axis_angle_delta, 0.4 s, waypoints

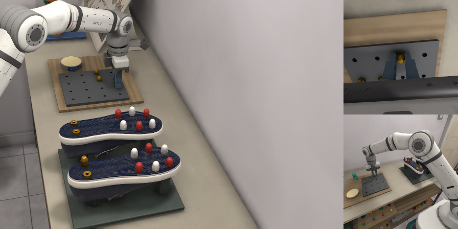R 582 381 817, 1 0 -100, 1 -100 0, 15. Base. Camera 281 -868 1663, 30 74 -60, 95 -31 10

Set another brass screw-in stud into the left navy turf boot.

position: -0.3 -0.8 2.4; rotation: -0.02 0.03 1.00 1.5; gripper: 0.0
